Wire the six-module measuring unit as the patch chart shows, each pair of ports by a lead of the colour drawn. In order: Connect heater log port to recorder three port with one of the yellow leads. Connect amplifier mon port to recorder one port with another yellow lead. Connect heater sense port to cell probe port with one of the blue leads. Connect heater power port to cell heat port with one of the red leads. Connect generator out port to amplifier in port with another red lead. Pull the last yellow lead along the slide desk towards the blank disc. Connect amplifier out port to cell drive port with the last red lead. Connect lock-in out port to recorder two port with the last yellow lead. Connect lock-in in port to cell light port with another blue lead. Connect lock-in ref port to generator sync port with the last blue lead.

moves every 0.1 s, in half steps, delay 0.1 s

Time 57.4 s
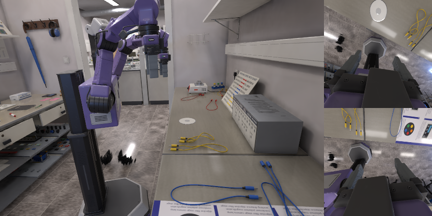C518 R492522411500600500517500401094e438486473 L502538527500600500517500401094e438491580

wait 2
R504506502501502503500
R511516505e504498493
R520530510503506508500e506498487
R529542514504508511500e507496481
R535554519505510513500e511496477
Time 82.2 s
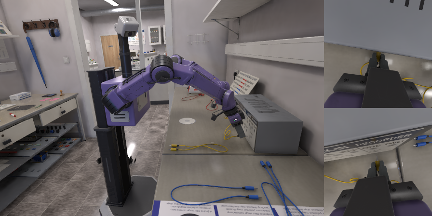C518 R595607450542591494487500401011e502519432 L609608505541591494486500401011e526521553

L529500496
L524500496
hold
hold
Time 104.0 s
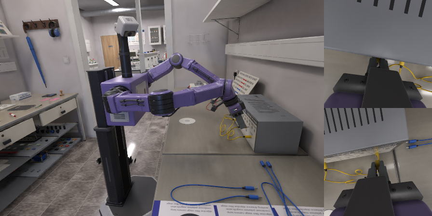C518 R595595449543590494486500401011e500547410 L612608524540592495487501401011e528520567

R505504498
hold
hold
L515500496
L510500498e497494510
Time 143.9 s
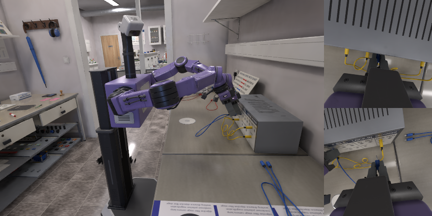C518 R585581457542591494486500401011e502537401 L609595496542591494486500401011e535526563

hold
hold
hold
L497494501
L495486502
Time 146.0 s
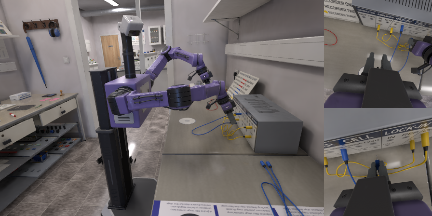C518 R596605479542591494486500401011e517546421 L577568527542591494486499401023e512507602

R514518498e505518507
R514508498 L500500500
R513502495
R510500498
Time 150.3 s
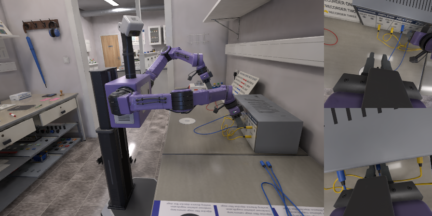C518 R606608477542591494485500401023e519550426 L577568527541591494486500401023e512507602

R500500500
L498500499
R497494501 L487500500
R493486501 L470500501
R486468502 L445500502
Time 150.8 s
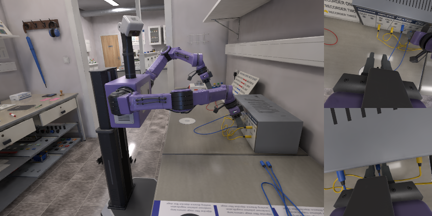C518 R606608477541591493485500401023e519549426 L576568527541591494486500401023e511507603

R476450504 L423498502
R466428506e487464476 L410498503e463486526
R454412504500500500503e483458472 L405498503500502500500e463488526
R440406500e475452461 L421500502e472494522
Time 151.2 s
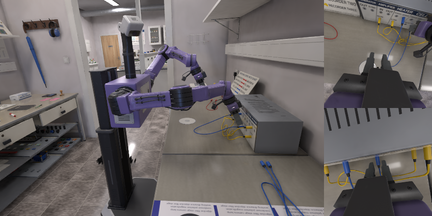C518 R602599478542591494485500401024e517544423 L564568527542591494486500401023e505504607

R424408492e466446450 L442500500e483502516
R402418481e455446438 L467500499e495506511
R386428473e444448428 L485500499
R370440465e433456418
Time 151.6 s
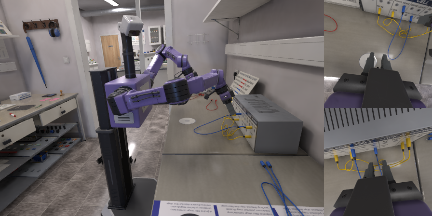C518 R591586477542590494486500401026e513537417 L554568528542591493485499401023e503505609

R362446459e424458418
R357452456e419464420
R357452456499502502500e414466426
R368458460e417474437
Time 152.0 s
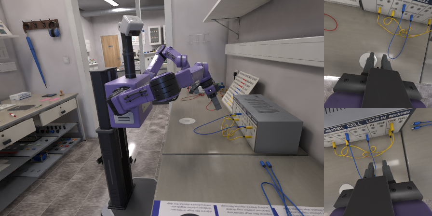C518 R569576471543590494486500401026e501530403 L554568528542591493485500401023e503505609

R385462466e424478450
R413472473e442488463
R437480483
R465490490
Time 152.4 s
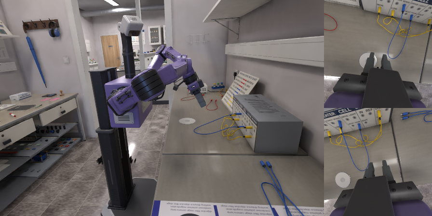C518 R547569464543590494485500401026e487526392 L554568527542591493485500401023e503505609

hold
hold
hold
hold
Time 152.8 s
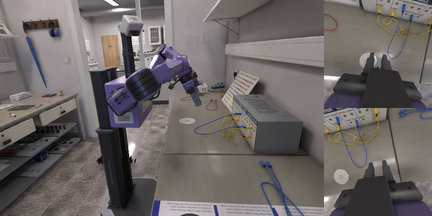C518 R544568464542591493485500401026e485526392 L554568528542591493485500401023e503505609

B496500507
B489500519
B481499534
L493498505 B474499548
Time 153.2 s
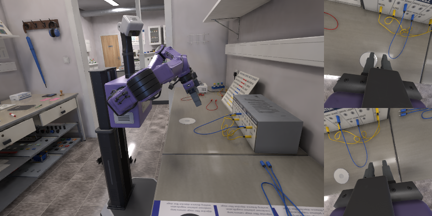C518 R544568467542591495488500401026e487526394 L551568531541591495488500401023e495505612

R496498505 L495498506 B467498559
R498498504 B462498568
B458497575
B456497579
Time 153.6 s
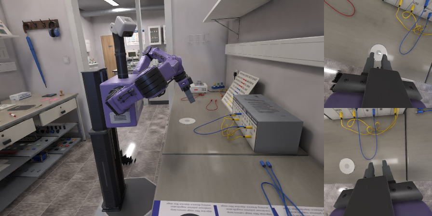C518 R536568486542591502505500400026e493526406 L532568551542591502506500400023e461505622

B455497581
B456497579
R500500500 B458497576
B461497569
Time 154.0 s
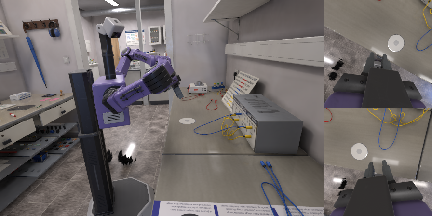C518 R521568509541591511527499404026e498525421 L503568571541591511528499404023e417505624

B466498559
B472498547
R504502497 B480499535
R504502497 B488499522
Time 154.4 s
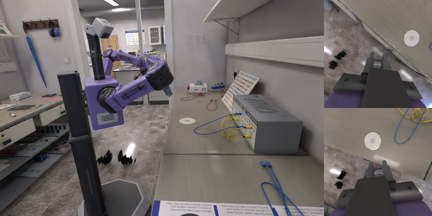C518 R507567523539591518543499410026e499525431 L479568581538591518543499410023e390505620

R504502497 L505502498
R504502497 B505499501
B516499500
B526500501
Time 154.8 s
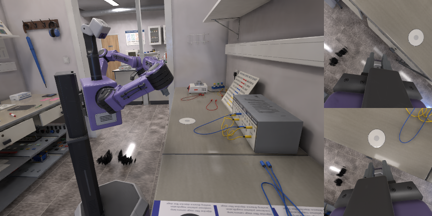C518 R506567524538591519544500410026e500525432 L477568582538591519545500411023e390505620

L505502503 B535500503
B544500503
B552500502
B558500502
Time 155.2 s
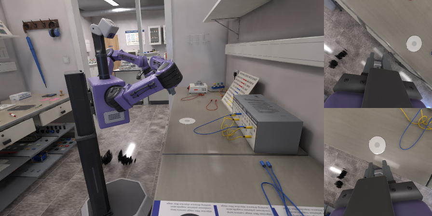C518 R519568531538591519544500410026e515526440 L490568589538591519545500411023e405505627

B564500501
B569500501
B572500500
B574500500
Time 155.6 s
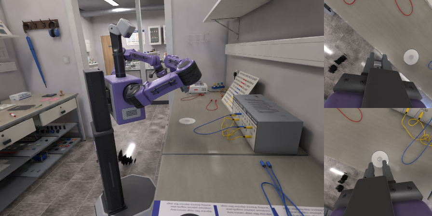C518 R540568541538591519545500411026e533526449 L511568599538591519545500411023e422505636

B574500499
B574500500
B571500499
B568500499
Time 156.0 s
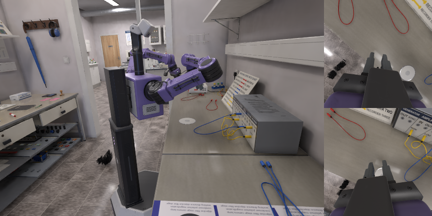C518 R567568554538591518545500410026e560526462 L538568612538591519545500411023e449505650

B562500499
B556500500
B549500500
B541500500
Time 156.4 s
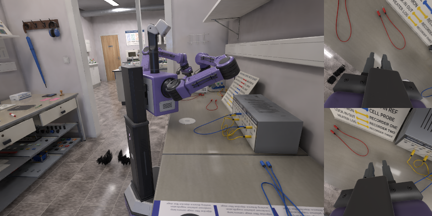C518 R590568566538591518544500410026e583526473 L561568624538591518545500411023e472505661

R498498499 B532500500
B522500500
B512500500
hold
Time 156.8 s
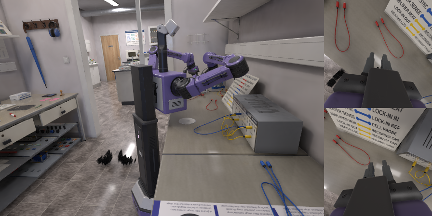C518 R603568572538591518544500410026e595526480 L574568630537591518545500411023e485505667

hold
hold
hold
hold
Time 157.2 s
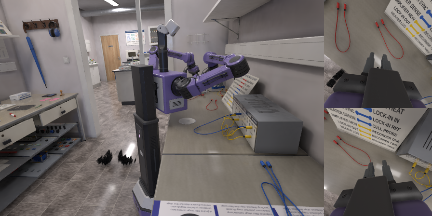C518 R603568573538591519545500411026e596526480 L574568630538591519545500411023e486505668

hold
hold
hold
R510498512500494500500 L508508506500496500500
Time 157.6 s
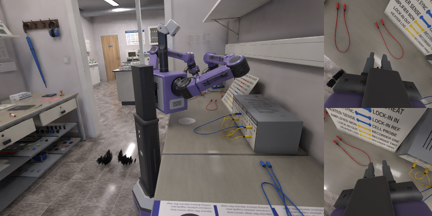C518 R603568572538591518544500410026e596526480 L574568630538591519545500411023e486505668

R523498525500488500500 L522520515502490501500
R547494550500474500500 L542538527502480501500
R568492571500464500500e528528543 L561554539500470500500
R588490594502452501500e535536561 L580572550500460500500e587502476
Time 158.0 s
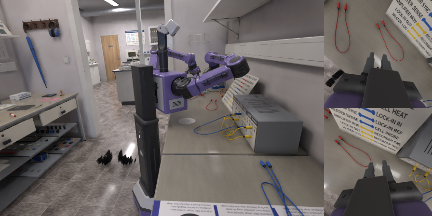C518 R606567576537591521550499413026e597526482 L577570632536591521549500413023e489504667

R602488610502444501500e536542578 L595584560500454500500e605512471
R609488618502440501500e532540594 L603594566501450498500e617522466
R610486621501438498500e527538604 L603596566501450498500e619534462
R602488610501442498500e519534607 L597594561501452498500e613544464
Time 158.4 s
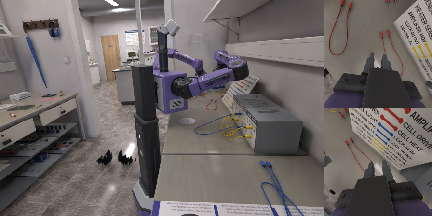C518 R622565593528591530573500432026e603532494 L592583641530591529569501428023e505505662

R588488597501448498500e509530605 L587588554501458498500e603552468
R569492574503460499500 L567578544501466498500e582550473
R548494552503472499500 L549566531502476496500e561544481
R525496530 L527548518501486498500
